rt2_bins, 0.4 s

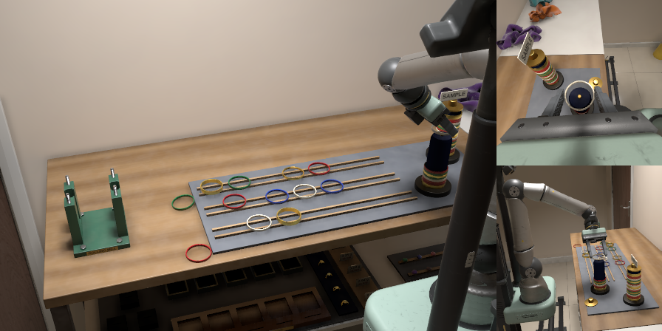R 367 -103 194, 6 -70 -71, -100 -8 0, 58. Camera -667 688 856, 81 -23 -53, -29 -96 -2

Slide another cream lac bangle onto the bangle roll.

0 129 129 108 128 128 128 131
